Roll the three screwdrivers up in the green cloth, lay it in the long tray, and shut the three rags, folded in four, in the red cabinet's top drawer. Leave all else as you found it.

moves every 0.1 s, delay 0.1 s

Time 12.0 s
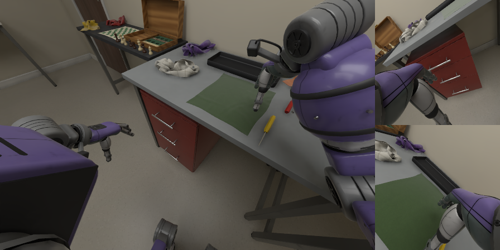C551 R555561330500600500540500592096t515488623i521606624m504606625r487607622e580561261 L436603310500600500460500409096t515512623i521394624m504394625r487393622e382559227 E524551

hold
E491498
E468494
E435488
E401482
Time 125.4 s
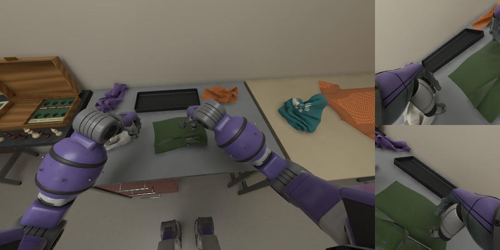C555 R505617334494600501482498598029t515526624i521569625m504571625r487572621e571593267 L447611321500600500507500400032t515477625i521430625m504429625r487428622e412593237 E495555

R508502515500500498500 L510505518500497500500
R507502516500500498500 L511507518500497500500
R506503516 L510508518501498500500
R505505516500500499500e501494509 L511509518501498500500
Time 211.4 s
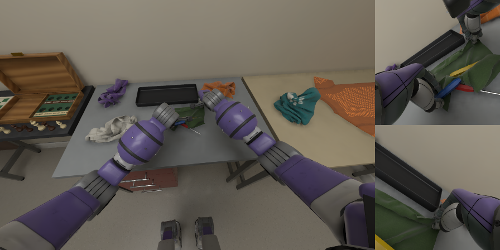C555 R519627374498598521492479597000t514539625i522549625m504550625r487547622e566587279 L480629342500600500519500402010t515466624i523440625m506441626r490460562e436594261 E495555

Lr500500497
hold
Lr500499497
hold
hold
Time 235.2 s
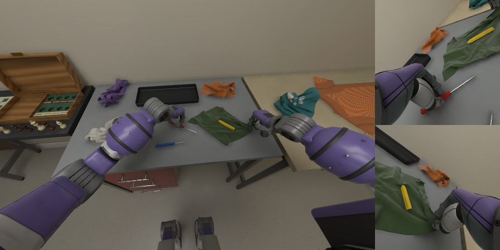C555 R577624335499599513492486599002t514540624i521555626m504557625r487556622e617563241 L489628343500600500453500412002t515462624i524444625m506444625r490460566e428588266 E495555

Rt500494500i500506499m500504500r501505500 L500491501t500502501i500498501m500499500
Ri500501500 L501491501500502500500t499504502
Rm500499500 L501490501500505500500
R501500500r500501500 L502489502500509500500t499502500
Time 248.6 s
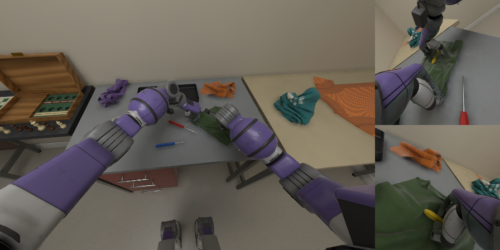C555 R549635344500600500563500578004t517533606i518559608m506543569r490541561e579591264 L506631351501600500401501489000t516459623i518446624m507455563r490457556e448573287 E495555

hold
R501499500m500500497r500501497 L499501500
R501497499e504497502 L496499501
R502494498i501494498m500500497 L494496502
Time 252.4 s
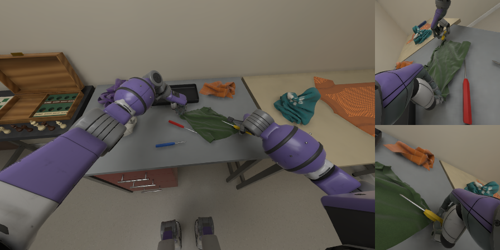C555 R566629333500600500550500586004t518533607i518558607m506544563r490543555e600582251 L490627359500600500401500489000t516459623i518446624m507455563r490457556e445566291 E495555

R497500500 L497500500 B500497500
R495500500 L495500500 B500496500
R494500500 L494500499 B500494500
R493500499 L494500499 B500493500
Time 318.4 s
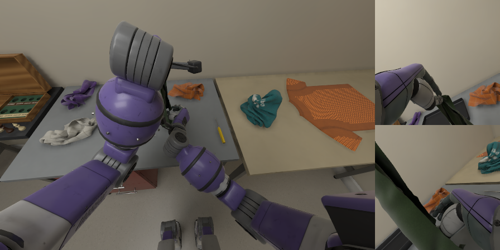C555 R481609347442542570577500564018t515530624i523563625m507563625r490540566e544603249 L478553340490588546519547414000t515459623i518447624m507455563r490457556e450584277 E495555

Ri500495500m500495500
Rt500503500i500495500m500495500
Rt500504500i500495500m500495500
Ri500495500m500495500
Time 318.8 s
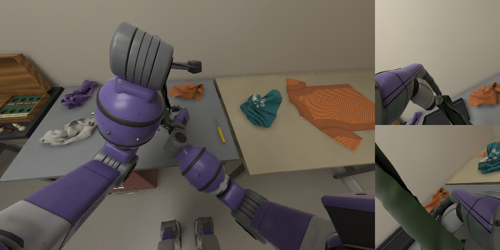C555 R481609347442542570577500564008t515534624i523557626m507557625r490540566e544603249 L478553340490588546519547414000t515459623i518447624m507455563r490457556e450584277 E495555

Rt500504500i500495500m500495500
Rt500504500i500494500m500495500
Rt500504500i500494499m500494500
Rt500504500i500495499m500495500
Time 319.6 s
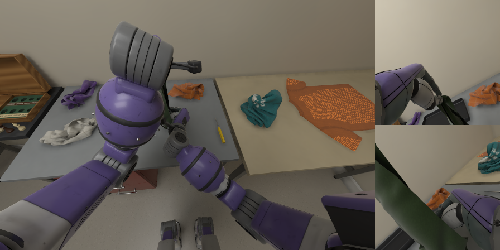C555 R481609347442542570577500564000t515538626i524549625m507550627r490540566e544603249 L478553340490588546519547414000t515459623i518447624m507455563r490457556e450584277 E495555

Rt503531485i495486493m497484490
Rt504532485r500500497
Rm498486491r500500497
Rr500500497
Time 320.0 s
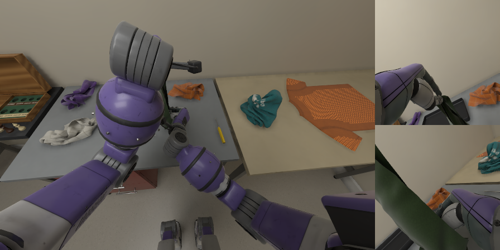C555 R481609347442542570577500564000t515541625i524548625m506547625r490540563e544603249 L478553340490588546519547414000t515459623i518447624m507455563r490457556e450584277 E495555

Rr500500497
Rr500501497
Ri495485493
Rr500501498
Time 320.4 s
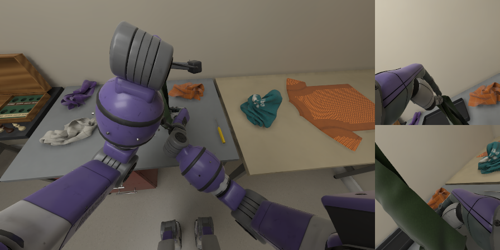C555 R481609347442542570577500564000t515541625i524548625m507547625r490541559e544603249 L478553340490588546519547414000t515459623i518447624m507455563r490457556e450584277 E495555

Rr500501498
hold
Rr500501499
Rr500501499
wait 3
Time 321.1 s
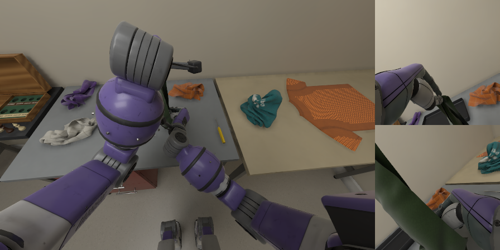C555 R481609347442542570577500564000t516541625i524548625m507547625r490543556e544603249 L478553340490588546519547414000t515459623i518447624m507455563r490457556e450584277 E495555

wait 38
R507497501500497497500 L499500501500502500500
R515495503501495494500e525497510 L498500502499504500500
R522493504501492491500e536495514 L498500504499506500500
R525491505501490489500e538493513 L498501505500508500500
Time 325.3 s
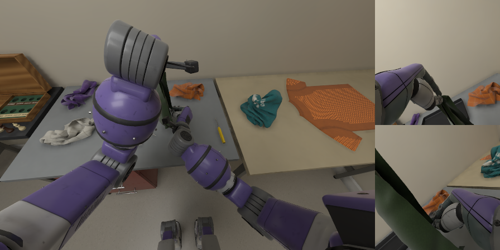C555 R485608348442545567574495567000t516541625i524548625m507547625r490543556e549603251 L477553340492589546516546413000t515459623i518447624m507455563r490457556e450584277 E495555

R525488505501490487500e538491512 L497501505500508500500e487501499
R525486505502490487500e538488513 L496500504500508500500e484498500
R523486505502490488500e537486513 L496500505499508500500e483497501
R523485505502489488500 L497500505499508499500e483497500
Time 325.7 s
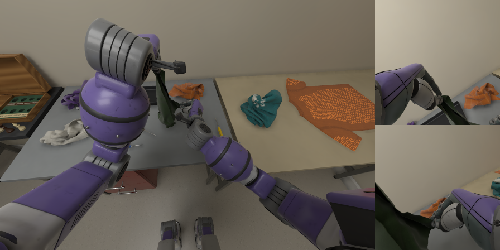C555 R496603350441555560561481577000t517543624i524550626m506545624r490543556e565599256 L476553342497589546505546411000t515459623i518447624m507455563r490457556e445584276 E495555

R521485505501489488500 L497501505500508499500e483497500
R520485505501490488500 L497501505500508500500e483497499
R518483505501490487500 L497501505499508500500e483496500
R518480505502490487500 L497500505499509500500e483494500
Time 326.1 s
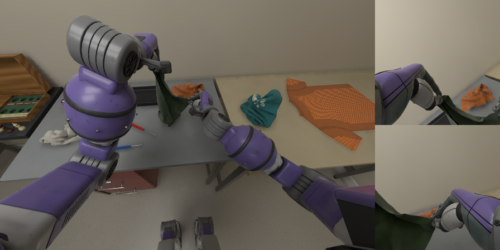C555 R505597351444564552544470585000t517543624i525550626m506544624r490543556e580591262 L475554344503589545495545411000t515459623i518447624m507455563r490457556e438583276 E495555

R517480504501490488500m498490494 L497501505499509500500
R517477504501490488500 L497500505499509500500
R516476505501489488500 L497501505499508500500
R516475505502489488500 L496501505499508500500
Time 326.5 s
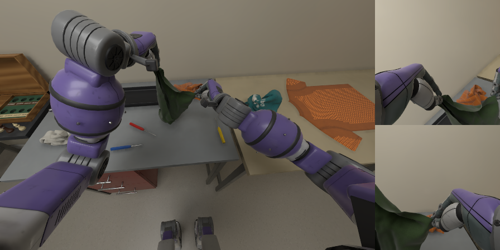C555 R512588353449573545525462589000t517544624i525550626m506543623r490543556e592580268 L474554346508590543483544412000t514459623i518447624m507455563r490457556e432581276 E495555

R514475505501490488500 L497501505499509500500
R511475504501490488500 L497500505499509500500
R509475504501490488500 L497500505499508500500
R508476504501490488500t501526487 L496501505499508500500
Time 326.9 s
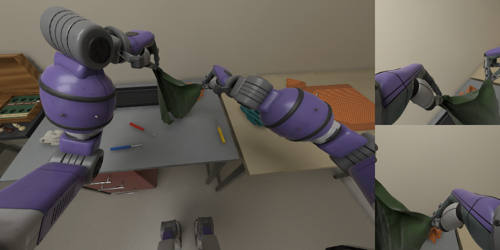C555 R518578355456581540504457590000t517544624i525550626m506542623r490543556e600567273 L473554348513591540472542414000t515459623i518447623m507455563r490457556e429580276 E495555

R507475504502489487500e510469511 L496501506499509500500
R506476504502489487500 L496501506499509500500
R505476504501489487500 L496501506499510501500
R504476504501489487500 L496501507498510501500
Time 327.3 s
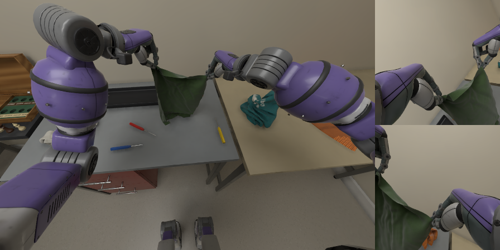C555 R521568356467587536481457588000t517544624i525550626m506542623r490543556e604555278 L472555351518591537461541418000t515459623i518447623m507455563r490457556e426579276 E495555

R503476505501489487500 L496501507498509501500
R503477504501489487500m499493495 L496501506499509501500
R501480503501491490500 L496502505499507500500
R500485502501494492500 L497501504499505500500
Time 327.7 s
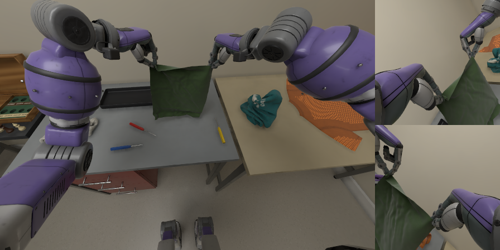C555 R523558358478592533460461583000t517545624i525550626m505540622r490543556e604546282 L470555353521592532449538423000t515459623i518447624m507455563r490457556e423576278 E495555

R500494501501497496500
L500500501500501500500
R501500500
R500500500500500500500
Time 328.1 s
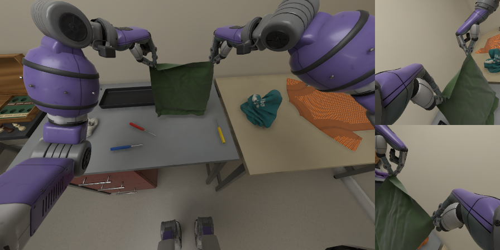C555 R523556358481593533455462581000t515547623i525550626m505536619r490543556e604543284 L470555354522593531446538425000t515458623i518447624m507455563r490457556e423575278 E495555

hold
hold
hold
L500499500
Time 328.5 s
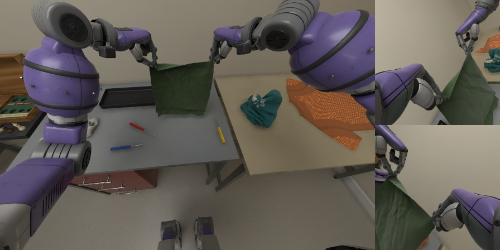C555 R523556358482593533454462581000t515547623i525550626m505536619r490543556e604543284 L470555354522593531446538425000t515459623i518447623m507455563r490457556e423575278 E495555

hold
hold
hold
hold
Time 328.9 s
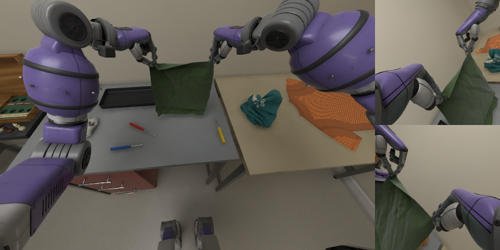C555 R523556358481593533454462581000t515547623i525550626m505536619r490543556e604543284 L470555354522593531446538425000t515458623i518447624m507455563r490457556e423575278 E495555

Li503522489
hold
hold
Lt503477489
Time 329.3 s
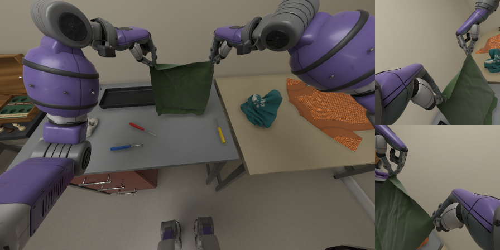C555 R523556358481593533454462581000t515547623i525550626m505536619r490543556e604543284 L470555354522593531446538424000t515458623i517447624m507455563r490457556e423575278 E495555

hold
hold
hold
hold
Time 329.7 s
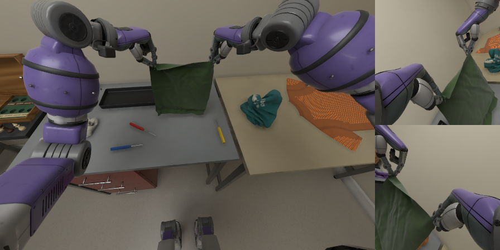C555 R523556358481593533454462581000t515547623i525550626m505536619r490543556e604543284 L470555354522593531446538425000t515458623i517447624m507455563r490457556e423575278 E495555

hold
hold
hold
hold
hold
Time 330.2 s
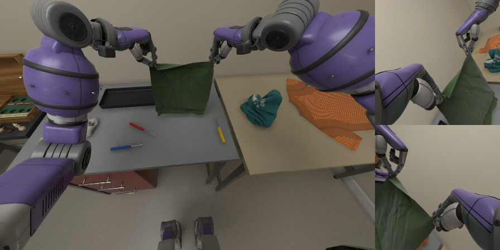C555 R523556358481593533454462581000t515547623i525550626m505536619r490543556e604543284 L470555354522593531446538425000t515458623i517447624m507455563r490457556e423575278 E495555

hold
hold
hold
Lt503477489
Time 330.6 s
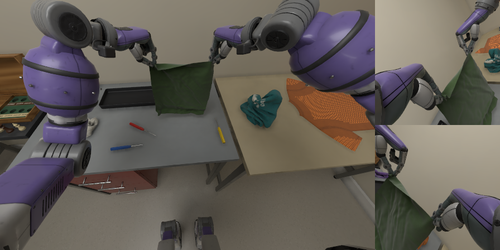C555 R523556358481593533454462581000t515547623i525550626m505536619r490543556e604543284 L470555354522593531446538425000t515458623i517446624m507455563r490457556e423575278 E495555

hold
hold
hold
hold
hold
Li504523488
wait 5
R499500511 L499500511
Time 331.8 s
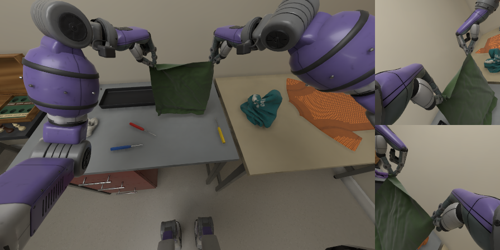C555 R523556358481593533454462581000t515547623i525550626m505536619r490543556e604543284 L470555354522593531446538425000t515458623i517446624m507455563r490457556e423575278 E495555

R498500523501500501500 L498501523
R497500532 L497501532501500499500
R498501533502500501500e486499513 L497501533502500499500
R498500528503500501500 L498501528503500499500
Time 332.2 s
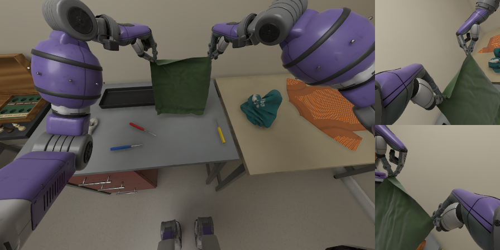C555 R522556368481592533455461580000t515547623i525550626m505536619r490543556e600543287 L469556364523592531447539425000t515458623i517446624m507455563r490457556e424572281 E495555

R499502519503500501500 L498502519503500499500
R499506509 L499506509502500499500
R500512502 L500512503
R500521498499500500500 L501521498500500500500
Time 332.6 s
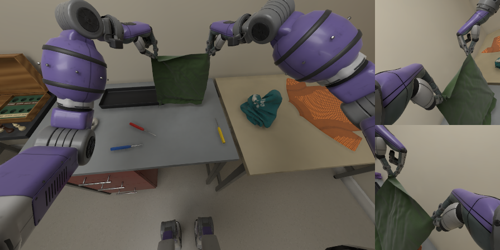C555 R521557375480591536455459579000t515547623i525550626m505536619r490543556e596544290 L468557371524591534447541426000t515458623i517446624m507455563r490457556e426570284 E495555

R501528495498500499500 L501527494498500501500
R501526490498500499500 L501526489497500502500
R501522485497500498500 L501523485497500502500
R501520481496500498500 L502520482497499502500
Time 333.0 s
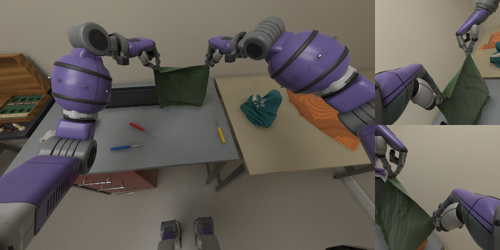C555 R522568372481592534454461580000t515547623i525550626m505536619r490543556e597548288 L469568368522592531446538425000t516458623i517446624m507455563r490457556e426575280 E495555

R501520479496500498500 L502520480497500503500
R502520480497500498500 L502520480497500502500
R501519481497500498500 L502519481497500502500
R501519481497500498500 L502519481497500502500
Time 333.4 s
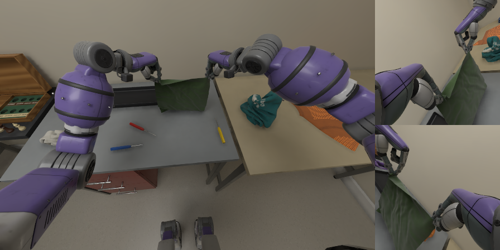C555 R522577363484594529453467582000t515547623i525550626m505536619r490543556e600551284 L469577359519594527446534423000t515458623i517446624m507455563r490457556e424581273 E495555

R502520480497500499500e508502491 L502519480497500502500
R502520480497500499500 L502520480497500502500
R502518480497500498500 L502519480497500502500
R501518480497500498500 L502518480497500501500
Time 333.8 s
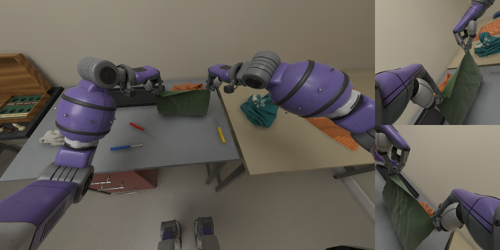C555 R523585355486596525453471583000t515547623i525550626m505536619r490543556e603552280 L470584351516596524445529422000t515458623i517446624m507455563r490457556e423586266 E495555

R501519480497500499500 L502518479497501501500
R501519479497500499500 L502519479497501502500
R501517479497500498500 L502518480497500502500
R502518479 L502518480497500502500
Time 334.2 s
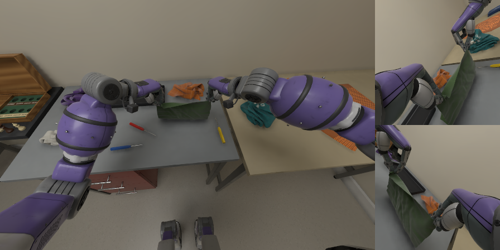C555 R524593346488597521452476584000t515548622i525550626m505536619r490543556e606554276 L471592342514597520444524421000t515458623i517446624m507455563r490457556e421590259 E495555

R502518480498500499500 L502517480498500502500
R502519479497500499500 L502518479498500502500e501509479
R501518480497500498500 L502518479497500501500
R502518479497500498500 L502519479497500502500
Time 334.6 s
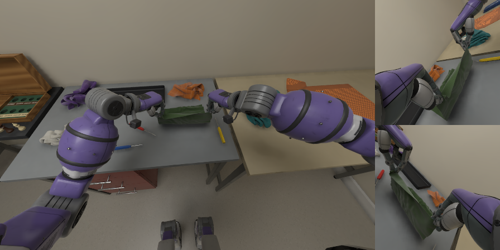C555 R525600337490598518452479585000t515548622i525550626m505536619r490543556e608557272 L472600333512598517443521420000t515458623i517446624m507455563r490457556e420593251 E495555

R502518479497500498500 L502519479497500502500
R501518479497500499500 L502518479497500502500
R501519479497500499500 L502518479
R502518479498500498500 L502518479498500501500
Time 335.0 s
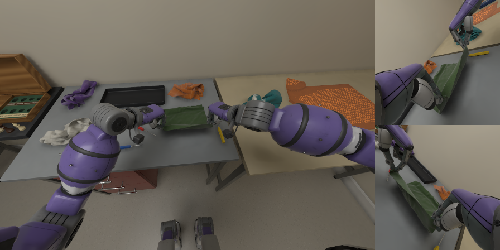C555 R525608328492599514451484586000t515548622i525550626m505536619r490543556e609559268 L472608324509599513443516419000t515458623i517446624m507455563r490457556e420596242 E495555

R502517479498500498500 L502517479497500502500
R502517478497500499500 L503517478497500502500
R501516478497500499500e503501493 L503517478498500502500
R501515478498500498500 L502516477498500502500
